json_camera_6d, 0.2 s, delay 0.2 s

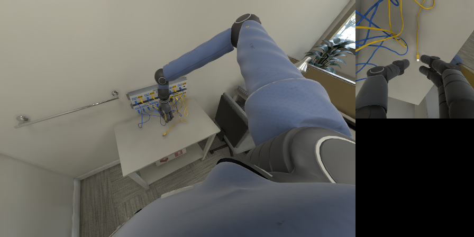R -97 -6 944, -3 63 77, 72 55 -42, 25, tips 0 -24 177, 15 23 178, -15 22 178. Base. Head -27 51. Camera 921, 0 -63 -78
{"arm": {"position": [-0.097, -0.006, 0.944], "rotation": [0.694, -0.542, 0.473, 0.719, 0.552, -0.422], "gripper": 0.025, "thumb": [0.000, -0.024, 0.177], "index": [0.015, 0.023, 0.178], "middle": [-0.015, 0.022, 0.178]}, "base": [0.000, 0.000, 0.000], "head": [-0.470, 0.889]}

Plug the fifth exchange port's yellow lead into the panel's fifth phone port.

{"arm": {"position": [-0.114, 0.065, 0.972], "rotation": [0.486, -0.678, 0.551, 0.874, 0.376, -0.308], "gripper": 0.025, "thumb": [0.000, -0.025, 0.177], "index": [0.015, 0.023, 0.178], "middle": [-0.015, 0.023, 0.179]}, "base": [0.000, 0.000, 0.000], "head": [-0.469, 0.889]}
